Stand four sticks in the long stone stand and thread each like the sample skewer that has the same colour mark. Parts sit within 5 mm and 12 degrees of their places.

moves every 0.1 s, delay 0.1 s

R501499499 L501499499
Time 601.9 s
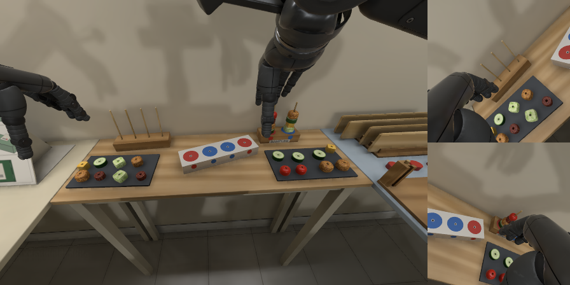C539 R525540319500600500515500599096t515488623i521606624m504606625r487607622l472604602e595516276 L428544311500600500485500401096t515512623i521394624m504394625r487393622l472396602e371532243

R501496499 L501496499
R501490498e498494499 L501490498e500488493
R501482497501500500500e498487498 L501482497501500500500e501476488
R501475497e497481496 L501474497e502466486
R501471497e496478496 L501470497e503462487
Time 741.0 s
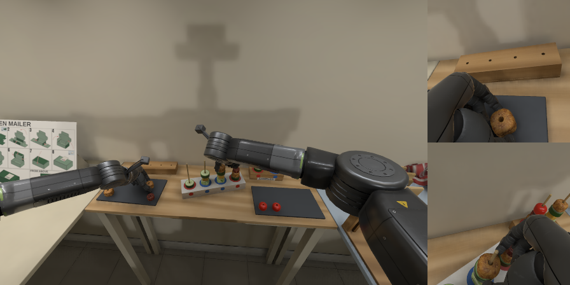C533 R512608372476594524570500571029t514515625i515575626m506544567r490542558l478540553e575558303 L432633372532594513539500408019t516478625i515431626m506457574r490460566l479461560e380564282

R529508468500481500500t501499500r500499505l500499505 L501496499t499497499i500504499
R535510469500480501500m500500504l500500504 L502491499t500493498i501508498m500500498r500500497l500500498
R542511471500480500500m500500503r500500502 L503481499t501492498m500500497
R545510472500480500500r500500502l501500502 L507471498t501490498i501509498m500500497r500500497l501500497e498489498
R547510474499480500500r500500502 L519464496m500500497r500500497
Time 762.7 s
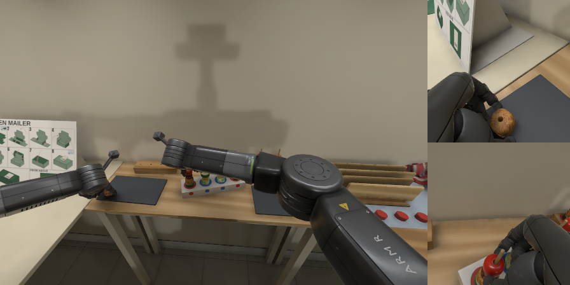C533 R478610368473594521561500579018t515523624i515567626m507544565r490542557l478541552e548560303 L394633361510594532595500470022t516480625i515429626m506456574r490460566l478461560e375562274

R517490475500496500500t500492500i500509500m500500502r500499502l500499502 Lt500495500i500507500
R525501461500492500500t500493500i500510500m500500506r500499504l500500503 Lt500498500i500504499
R531509454500490500500t500496500i500507500m499500506l500499504 L502495499t500494499i501507498m500500498r500500499l500500499
R533510453499489500500m499500506 L502491499t500492498i501508497m500500497r500500497l501500497
R535510454499488500500r500500502 L505480498t500490498i501509498m500500497
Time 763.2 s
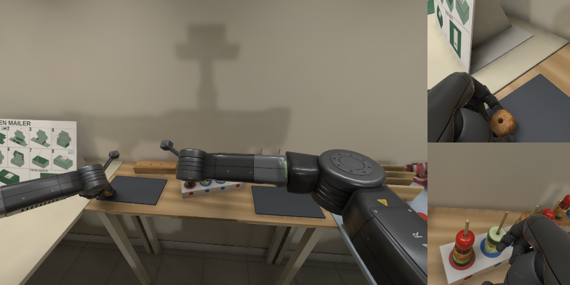C533 R489610351470594518550499586030t515516624i515577626m506544572r490541561l478540556e569558304 L394631361510594533595500470019t515479625i516433625m506456572r490460564l479461558e375562274

R537510456499487500500r500500502l501500502 L511471497m500500497r500500497l501500497
R540509457499486500500m500500501r500500502 L529470496t501492499m500500497r500500497
R541508459499485500500r500500502 L546476495m500500497l500500498
R542508461499484500500r500500502l500500501 L557480495m500500497r500500497l500500498e514493527
R541507463500485500500 L559481495e518492531
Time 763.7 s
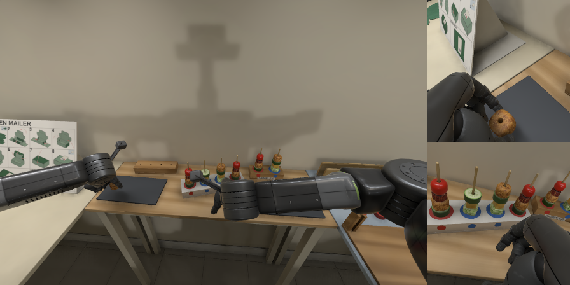C532 R509614331467594510528500596030t515516624i515578626m506544574r490541564l478540558e596559296 L410619360510594533595500470019t515479625i515433626m506456568r490460560l479460555e377560279

R534505470500488500500r500499501l500499501 L558483494m500500497r500499498l500499498e523492534
R524503478499491500500r500499501e529503479 L557484493e526494533
R511501489 L556483494e529493535
R504501495 L557483496r500498499l500499499e533492536
L558481498
